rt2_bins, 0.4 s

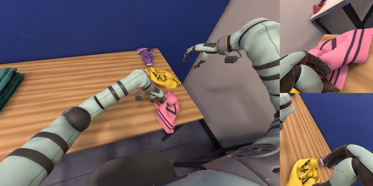R 458 -363 1064, 15 9 -99, 85 49 17, 46, tips 12 10 105, 18 68 105, 3 69 105. L 405 -212 859, -2 -6 -100, 31 95 -7, 34, tips 12 -16 104, 18 -63 105, 4 -63 105. Base. Head -15 45. Camera 147 -24 1339, 57 -18 -80, -26 -97 4

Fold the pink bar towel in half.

0 128 128 128 128 128 128 111 128 128 128 128 128 128 128 128 128 128 127 125 128 128 128 146 128 128 128 128 128 128 128 128 128 128 128 128 128 128
